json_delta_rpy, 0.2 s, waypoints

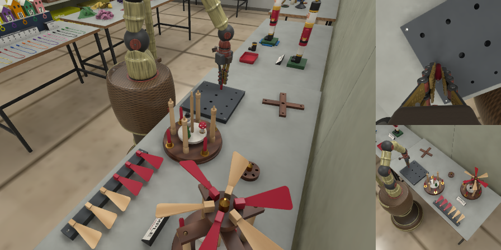R 420 244 57, 0 0 -100, -40 -92 0, 12. Base. Camera 814 -846 726, -38 65 -66, 87 48 -3

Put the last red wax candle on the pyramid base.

{"arm": {"position": {"x": 0.0, "y": 0.2, "z": 7.2}, "grip": 0.00}, "base": {"forward": 0.1, "left": 0.0, "turn_left": 0.0}}
